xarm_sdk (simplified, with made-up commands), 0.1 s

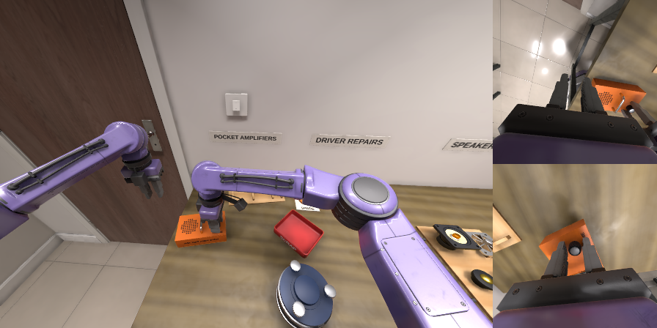R 448 103 860, 0 0 -100, -99 10 0, 29. L 515 316 931, 0 0 -100, 16 -99 0, 26. Base. Camera 137 2 1347, 79 1 -61, 2 -100 0
right.set_servo_cartesian([447.7, 103.2, 859.8, -179.9, 0.1, -95.8])
right.set_gripper_position(266)
left.set_servo_cartesian([515.3, 315.9, 930.8, -180.0, -0.2, 9.1])
left.set_gripper_position(237)
base.move(0.0, 0.0, 0.0)

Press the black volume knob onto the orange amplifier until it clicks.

right.set_servo_cartesian([447.8, 103.3, 876.6, -179.9, 0.2, -95.8])
left.set_servo_cartesian([515.2, 315.9, 930.6, -180.0, -0.2, 9.1])
base.move(0.1, 0.0, 0.0)
